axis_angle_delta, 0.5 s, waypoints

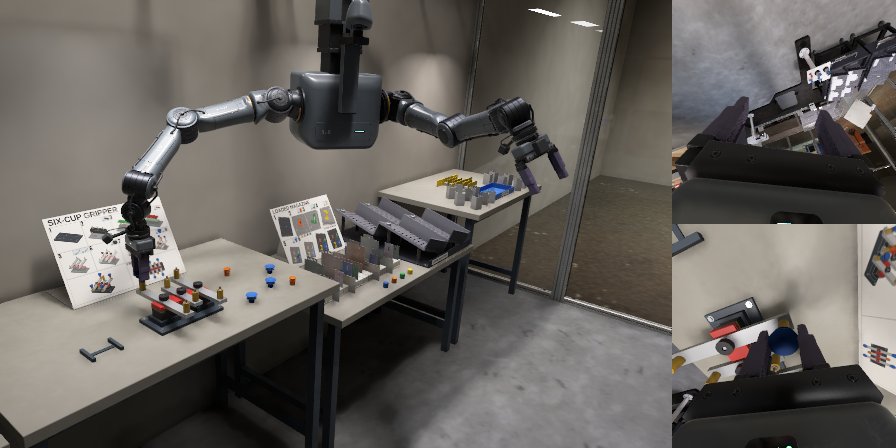R 283 -735 979, -1 0 -100, -93 -37 0, 38. L 807 307 1357, 43 36 -83, -9 93 36, 94. Base. Camera 1877 -743 1658, -88 36 -31, 36 93 5

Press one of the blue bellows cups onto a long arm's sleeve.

right position: 0.1 0.1 -0.1; rotation: 0.28 -0.93 -0.23 0.2; gripper: 2.8
left position: 0.0 0.0 0.0
base: 0.0 0.0 0.0
